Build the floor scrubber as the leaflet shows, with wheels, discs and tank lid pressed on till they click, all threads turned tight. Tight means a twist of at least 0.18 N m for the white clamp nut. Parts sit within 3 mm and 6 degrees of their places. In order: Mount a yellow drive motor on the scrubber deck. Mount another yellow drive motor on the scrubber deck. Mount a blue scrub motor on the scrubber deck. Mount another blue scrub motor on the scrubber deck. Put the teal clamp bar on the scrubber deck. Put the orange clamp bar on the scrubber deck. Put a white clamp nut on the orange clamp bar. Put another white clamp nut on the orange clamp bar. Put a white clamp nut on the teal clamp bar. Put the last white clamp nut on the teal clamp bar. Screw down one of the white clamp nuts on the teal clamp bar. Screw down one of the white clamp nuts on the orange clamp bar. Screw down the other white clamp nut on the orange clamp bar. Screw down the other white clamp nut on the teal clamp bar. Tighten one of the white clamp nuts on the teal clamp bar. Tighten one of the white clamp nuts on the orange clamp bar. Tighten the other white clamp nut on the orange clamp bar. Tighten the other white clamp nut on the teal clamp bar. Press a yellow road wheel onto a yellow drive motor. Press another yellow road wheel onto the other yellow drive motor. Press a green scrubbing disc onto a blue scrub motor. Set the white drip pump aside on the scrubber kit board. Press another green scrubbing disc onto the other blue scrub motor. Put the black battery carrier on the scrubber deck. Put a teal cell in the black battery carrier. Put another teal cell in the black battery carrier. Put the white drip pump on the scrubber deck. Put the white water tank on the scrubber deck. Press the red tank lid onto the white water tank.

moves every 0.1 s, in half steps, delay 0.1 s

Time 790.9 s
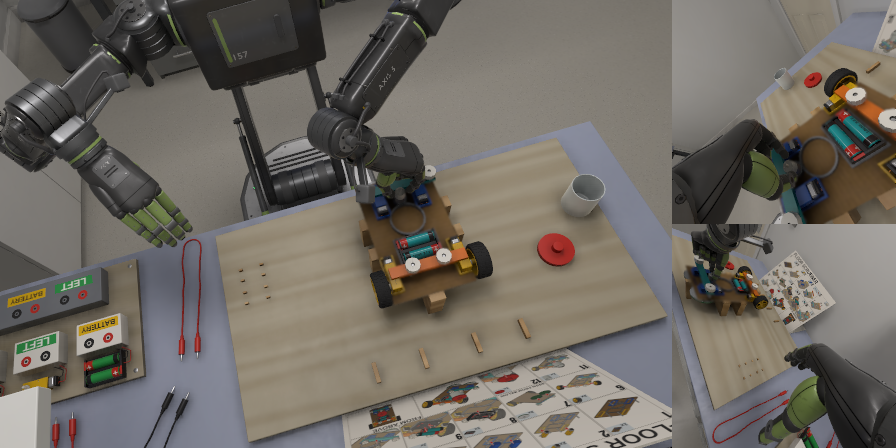C563 R412659345500600500576500435096t515488623i521606624m504606625r487607622l472604602e340658386 L511685364499600500403499476012t515472624i516435625m506455563r490458556l478459551e527618419

L500480503i499498500m500502508l501502505
Lm500501506
Lm500500505r500500502l500500502
Lm500500502r500500502l500500502
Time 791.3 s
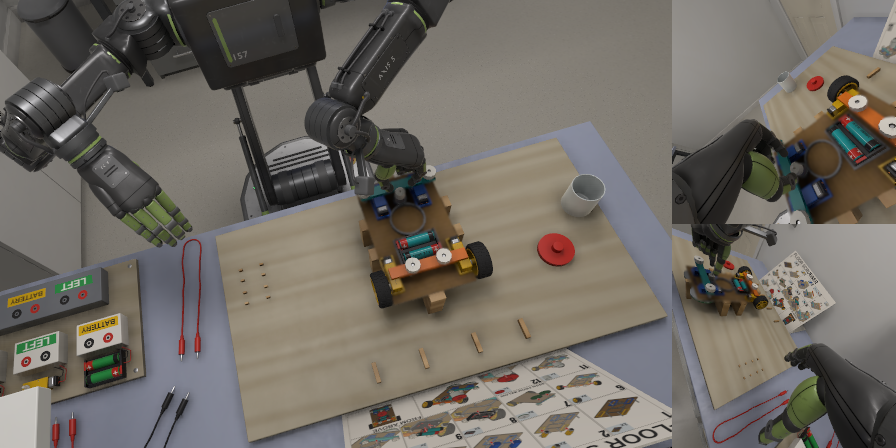C563 R412659345500600500576500435096t515488623i521606624m504606625r487607622l472604602e340658386 L511680364498600500403498476014t515474624i515432625m506457571r490459562l479461556e527617420

Lm500500502r500500502
L502498503r500500502
L517492503500506500500t500513500i500488500r500500502l501500502e507492510
L544482503500516500500t500525500i500476500e526488526
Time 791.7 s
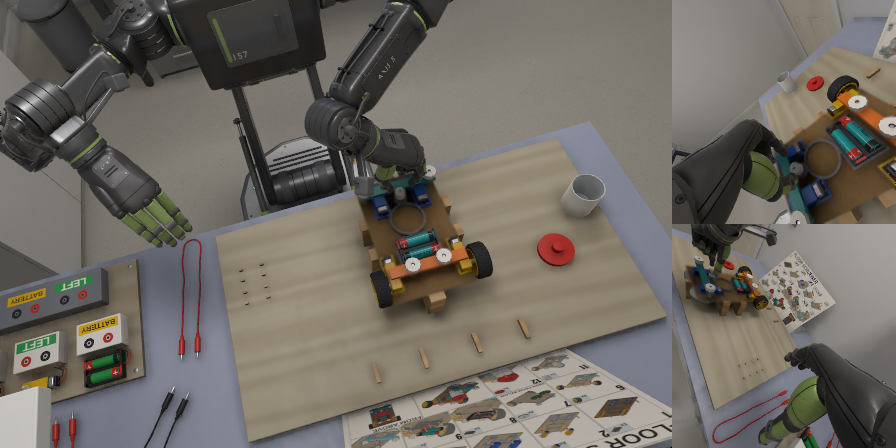C563 R412659345500600500576500435096t515488623i521606624m504606625r487607622l472604602e340658386 L511680364499600500403499477015t515475624i515431625m507457573r490459564l478461558e527617420

L572486505498530501500t500522500e550492543
L601500507500540500500m500500501r500501501l500500501e570504558
L618510508499546498500e580516566
L619514506499548498500e584532571
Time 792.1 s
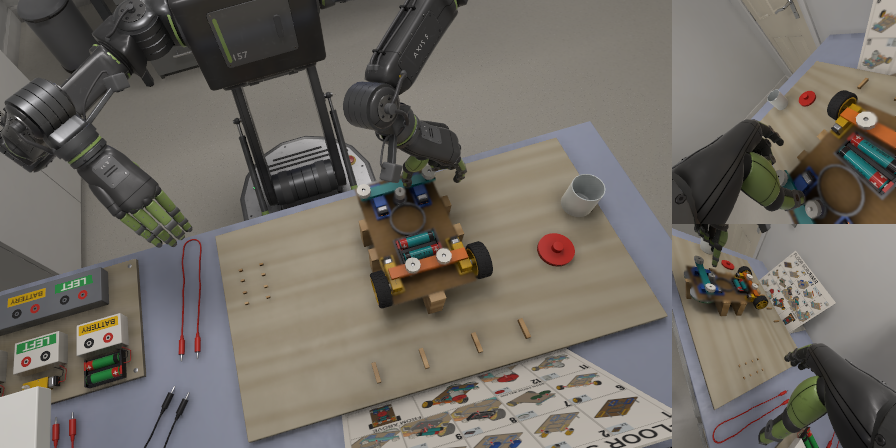C563 R412659345500600500576500435096t515488623i521606624m504606625r487607622l472604602e340659386 L529679364499600500400499501050t515498624i515408625m507457574r490460566l479461559e537615429

L617514506500550500500e583546573
L615516507500550500500e577556575
L615514507499548498500e566558573
L618516508499548498500e552554571
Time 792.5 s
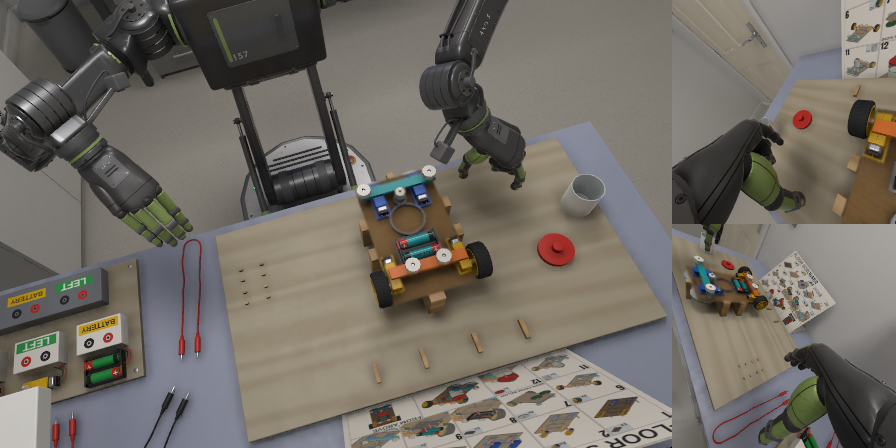C563 R412659345500600500576500435096t515488623i521606624m504606625r487607622l472604602e340658386 L554683365499600500407499537051t515499624i515408625m507457574r490460566l479461560e555624444

L619514506497548500500e539544563
L618516508500548500500
L615514507499548498500
L614514505497548500500
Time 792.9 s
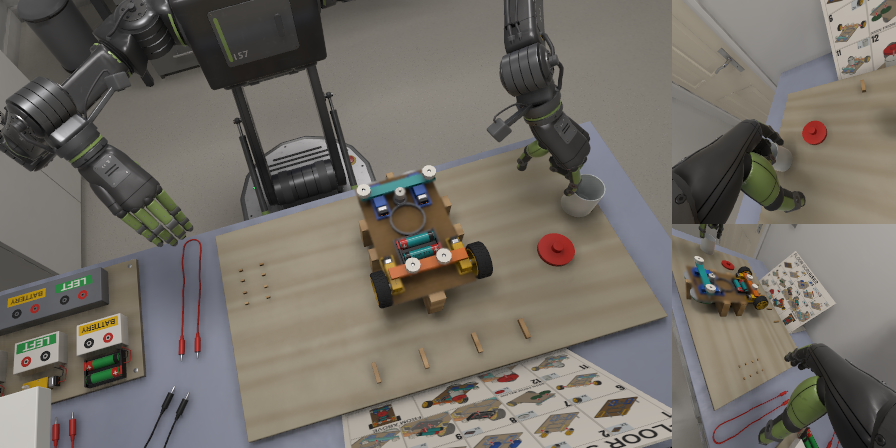C563 R412659345500600500576500435096t515488623i521606624m504606625r487607622l472604602e340658386 L580686366499600501426499567051t515499624i515408625m507457574r490460566l479461560e565634458

L598516504497542500500
L574522501499532498500
L544518501499520498500
L517506500
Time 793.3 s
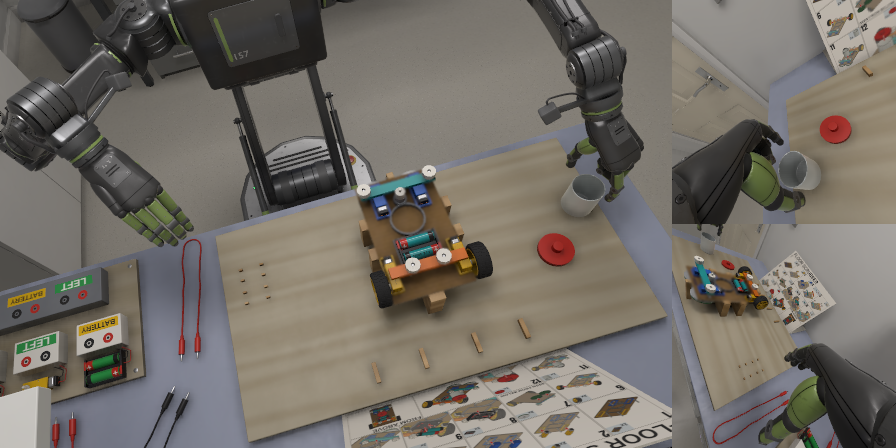C563 R412659345500600500576500435096t515488623i521606624m504606625r487607622l472604602e340659386 L600691366500600500447500585051t515499624i515408625m507457575r490460566l479461560e567641461

hold
hold
hold
hold
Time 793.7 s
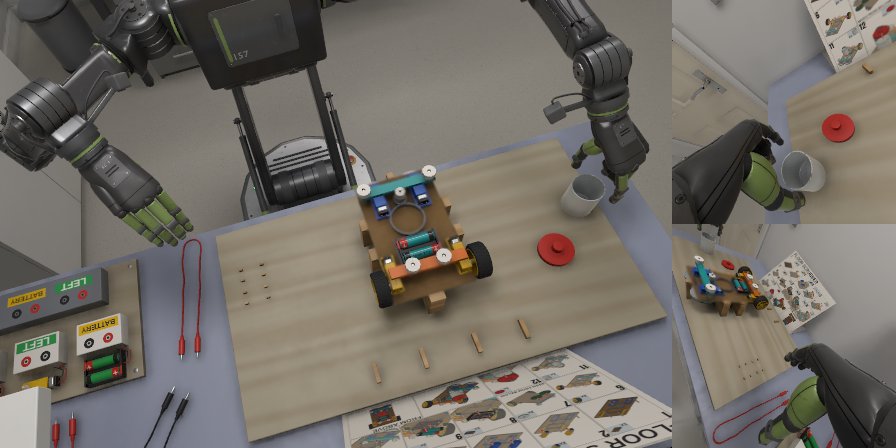C563 R412659345500600500576500435096t515488623i521606624m504606625r487607622l472604602e340658386 L601692366500600500449500586051t515499624i515408625m507457575r490460566l479461560e567642460

hold
L493498500
hold
L496498501
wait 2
L496508505e500496500
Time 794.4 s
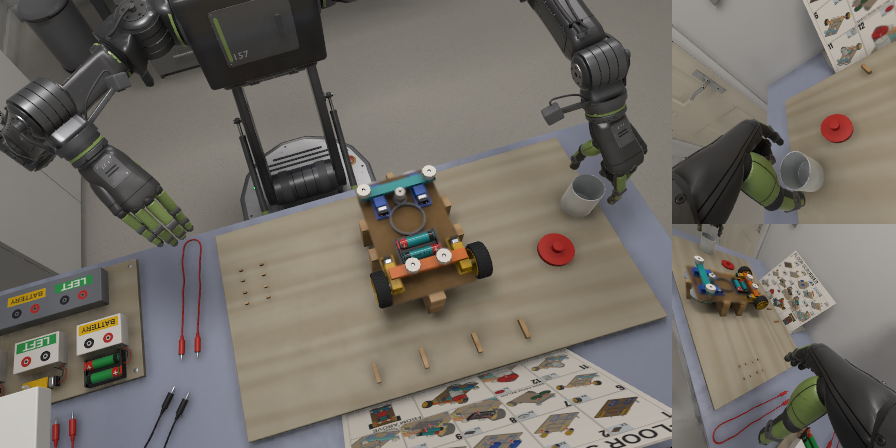C563 R412659345500600500576500435096t515488623i521606624m504606625r487607622l472604602e340658386 L600692366500600500449500586051t515499624i515408625m507457575r490460566l479461560e567642460

L495520506
L496522505
L498522504
L500522503
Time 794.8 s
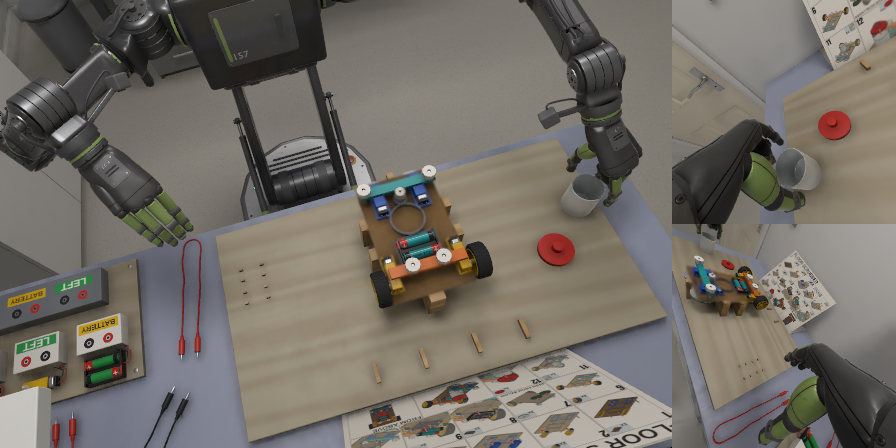C563 R412659345500600500576500435096t515488623i521606624m504606625r487607622l472604602e340659386 L600696366500600500449500586051t515499624i515408625m507457575r490460566l479461560e567643461

L500518503
L498510501
hold
hold
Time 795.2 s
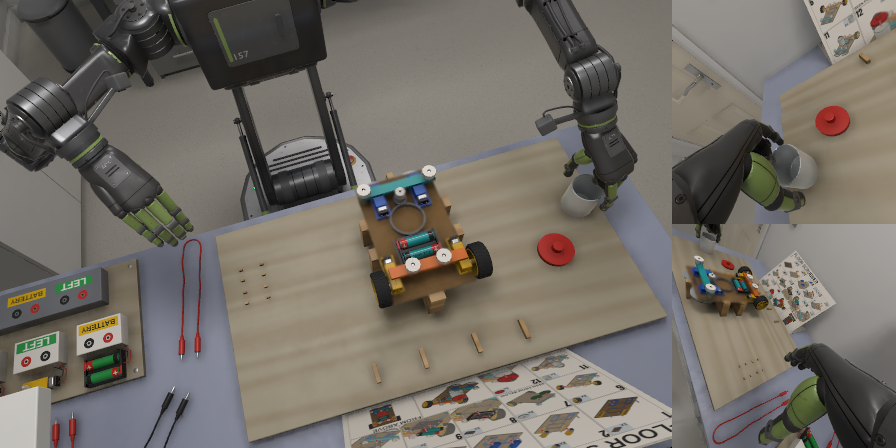C563 R412659345500600500576500435096t515488623i521606624m504606625r487607622l472604602e340659386 L600700366500600500449500586051t515499624i515408625m507457575r490460566l479461560e567644461

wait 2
Lt500493500i500506500
Lt500487500i500512500
Lt500492500i500507500
Lt500495500i500504500m500500499r500500499l500500499
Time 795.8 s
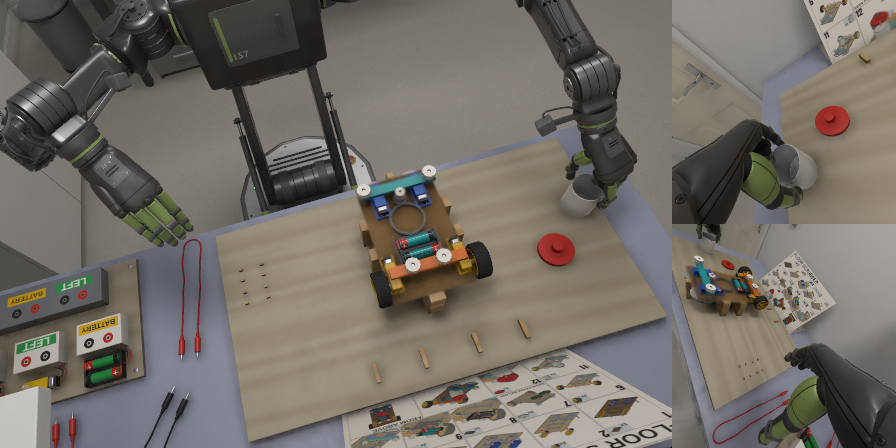C563 R412659345500600500576500435096t515488623i521606624m504606625r487607622l472604602e340659386 L600700366500600500449500586038t515490624i515417625m507457575r490460566l479461560e567644461

Lt501491500i501509500m500500497r500500497l500499498
Lt501486499i501513499l501500497
Lm500500497r500500497l501499497
Lt500486499i501513499m500500497r500500497
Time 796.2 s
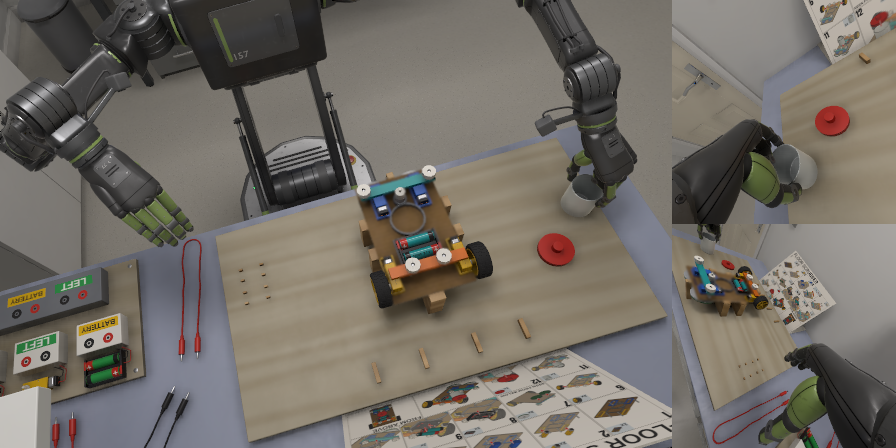C563 R412659345500600500576500435096t515488623i521606624m504606625r487607622l472604602e340659386 L600700366500600500449500586035t515488624i515419625m507457572r490460564l479461557e567644461

Lm500500497r500500497l501500498
Lm500500497r500500497l500500498
Lm500500497r500500497l500500498
L497490502
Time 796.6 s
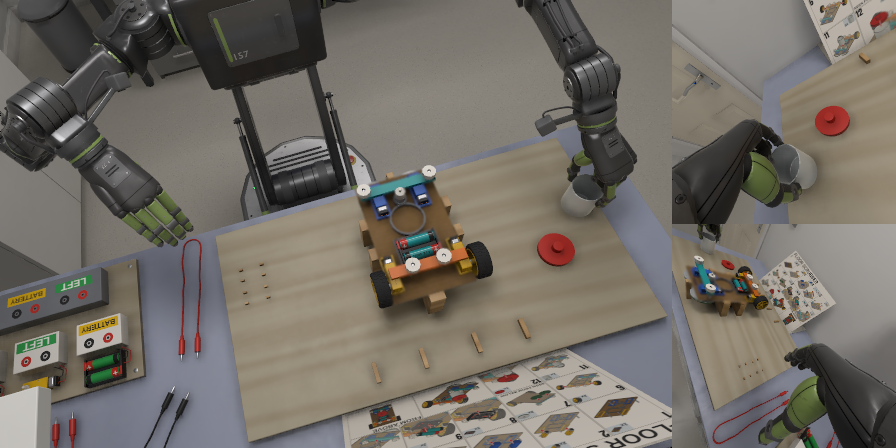C563 R412659345500600500576500435096t515488623i521606624m504606625r487607622l472604602e340659386 L600700366500600500449500586035t515487625i515418626m507457568r490460560l479460554e567644461

L493458500i501514498m500500497r500499498l500499498
L482424498
L444418493498502501500
L405432486500502503500i501513499m500499498r500499498l500499499e494468502
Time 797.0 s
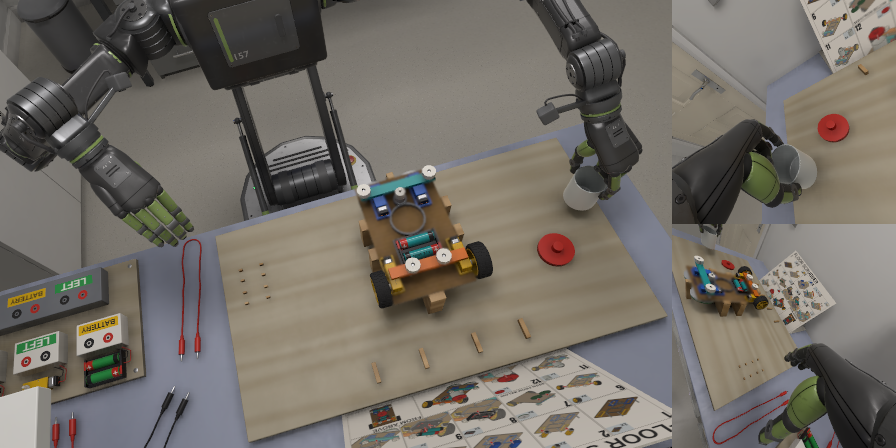C563 R412659345500600500576500435096t515488623i521606624m504606625r487607622l472604602e340659386 L597690366500600499449501586035t515488625i515419625m507457565r490459558l479459552e567642461

L382454482500500503500e492468496
L373468479500500503500e491474487
L369474480500502503500m500499499r499498499e488474479
L369474480498502504500e485472472
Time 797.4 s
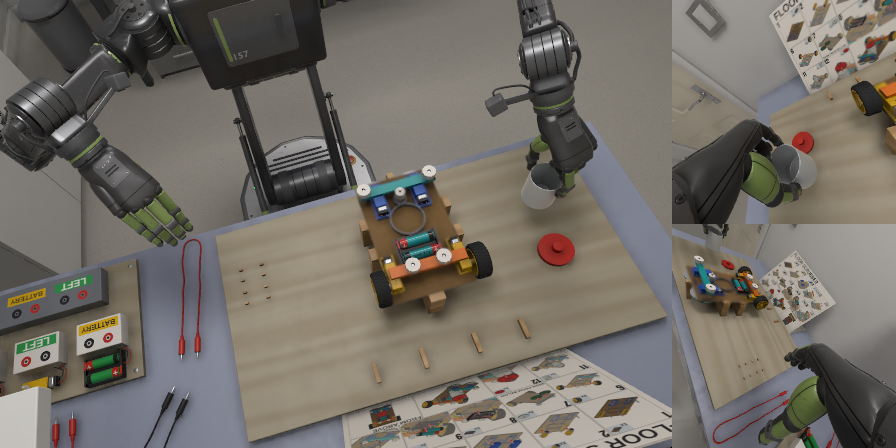C563 R412659345500600500576500435096t515488623i521606624m504606625r487607622l472604602e340658386 L572681362498600499449500586035t515487625i515419625m507456563r490459556l478458551e566636461

L371474481498500504500e480470465
L374474481498500504500e476470456
L371474481e470466450
L374476481498502504500e465464447
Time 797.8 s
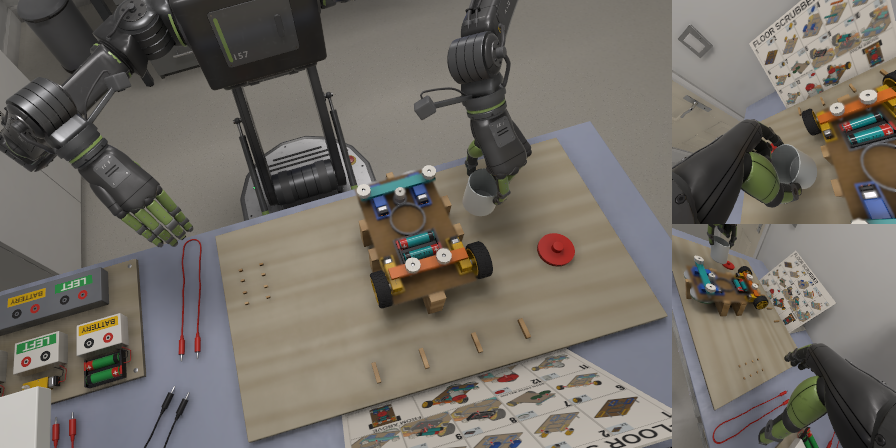C563 R412659345500600500576500435096t515488623i521606624m504606625r487607622l472604602e340659386 L544676358496600497450501586036t515487625i515419625m507455562r490457556l478458551e562629454

L375478483e459466446
L386484485498500504500e458470447
L416506488
L451524493500502503500
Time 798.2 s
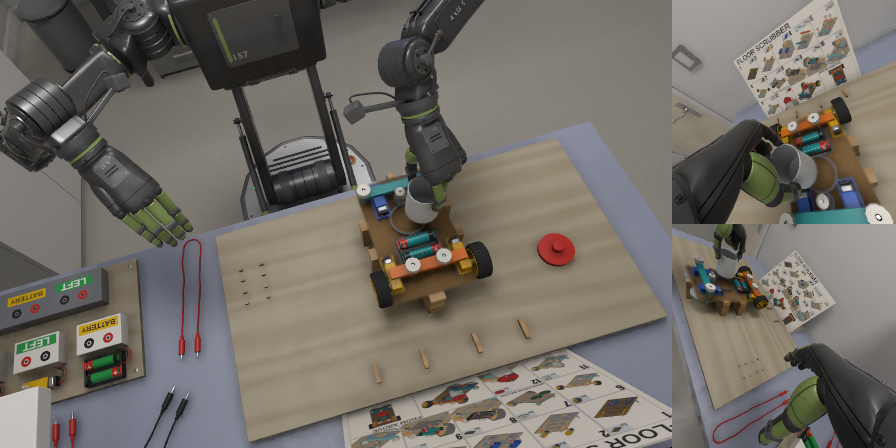C563 R412659345500600500576500435096t515488623i521606624m504606625r487607622l472604602e340659386 L518672354494600496450501587036t515487625i515419625m507455562r490457556l478458551e553622443

L480522499
L497506502
hold
hold
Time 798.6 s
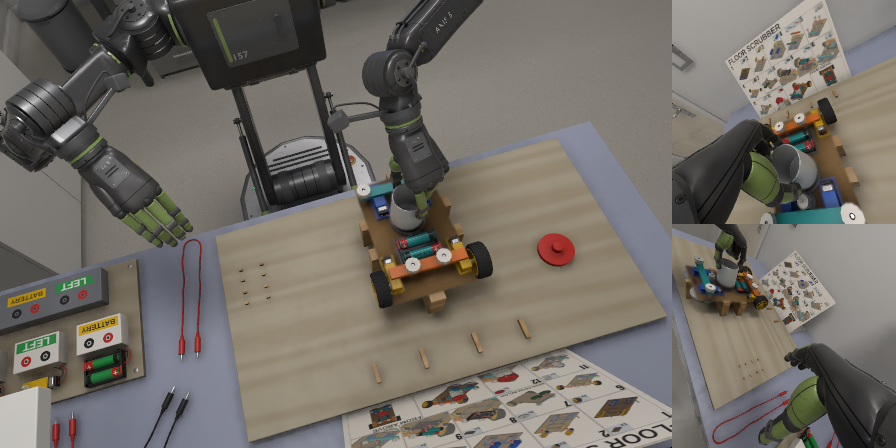C563 R412659345500600500576500435096t515488623i521606624m504606625r487607622l472604602e340658386 L514676353493600496451500587036t515487625i515419625m507455562r490457556l478458551e551622439

hold
hold
L503498500
L504498502
hold
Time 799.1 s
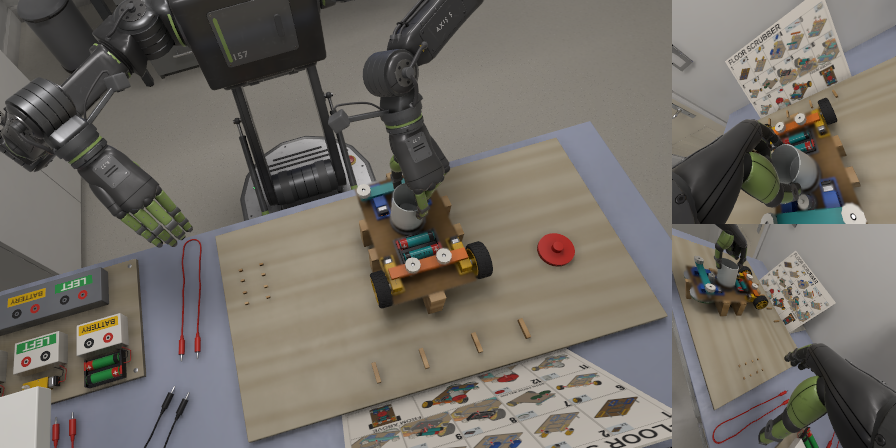C563 R412659345500600500576500435096t515488623i521606624m504606625r487607622l472604602e340658386 L514676353493600496451500587036t515487625i515419625m507455562r490457556l478458551e551622439

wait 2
L502500503
L502506503501500502500
L501510504
L501508504500500503500
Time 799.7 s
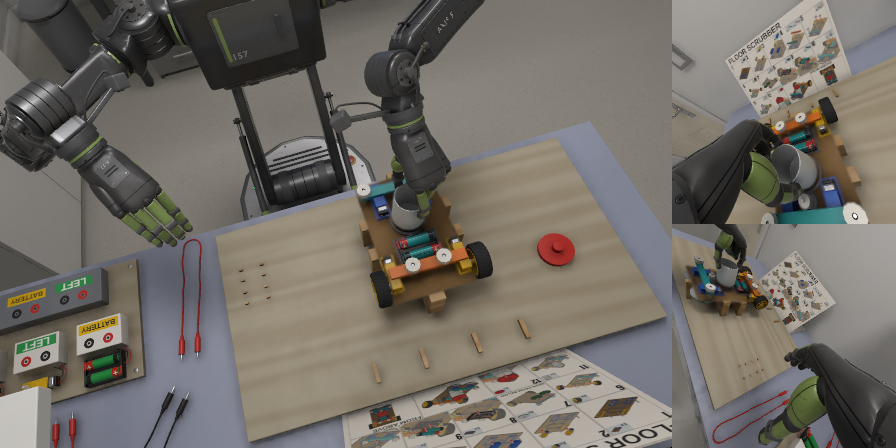C563 R412659345500600500576500435096t515488623i521606624m504606625r487607622l472604602e340658386 L514677354493600496451500587036t515487625i515419625m507455562r490457556l478458551e551623439

L502506503
L503504505
L502502503500500497500
L498500501504500495500
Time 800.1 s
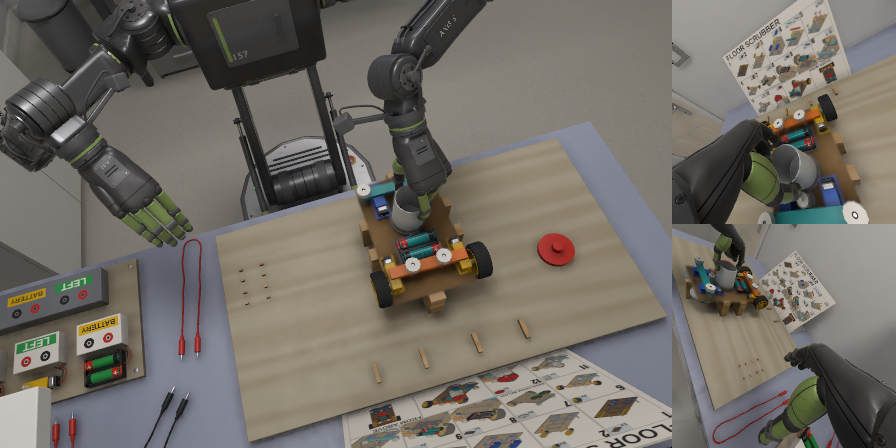C563 R412659345500600500576500435096t515488623i521606624m504606625r487607622l472604602e340658386 L515679354491600496451499587036t515487625i515419625m507455562r490457556l478458551e552624440

L494500499504500492500
L494502499504500492500
L494504499504500492500
L496508501
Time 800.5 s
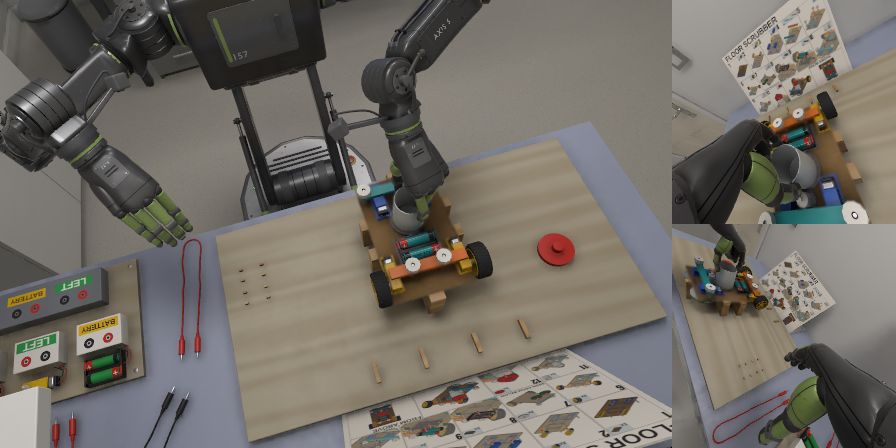C563 R412659345500600500576500435096t515488623i521606624m504606625r487607622l472604602e340658386 L514679354496600499451499587036t515487625i515419625m507455562r490457556l478458551e550623437

L498508501
L501498502
L503496505
L503498505
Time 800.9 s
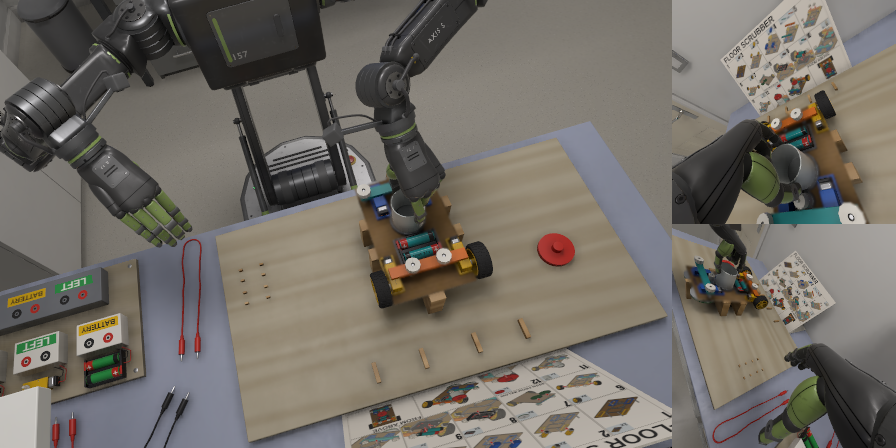C563 R412659345500600500576500435096t515488623i521606624m504606625r487607622l472604602e340658386 L513680353498600500451499587036t515487625i515419625m507455562r490457556l478458551e549623436

hold
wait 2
L502504503t501488499i501512499
L502508503t500495500i500505500
L502508503t500501500i500499500
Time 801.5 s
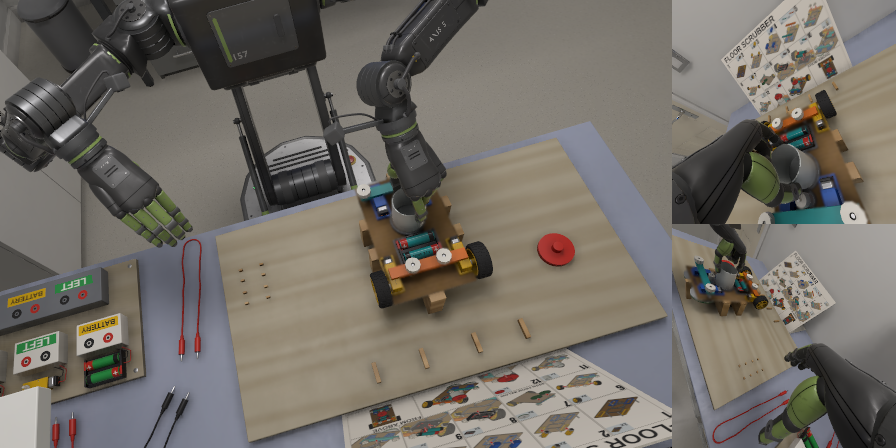C563 R412659345500600500576500435096t515488623i521606624m504606625r487607622l472604602e340658386 L514680353498600500451499587036t515487625i515419625m507455562r490457556l478458551e549623436

L502504503t500503500i500497500
L502488503t500505500i500496500
L502468503t500508500i500493500m500501504r500501502l500501502
L500460503t500506500i500495500m500501506r500502506l500501503
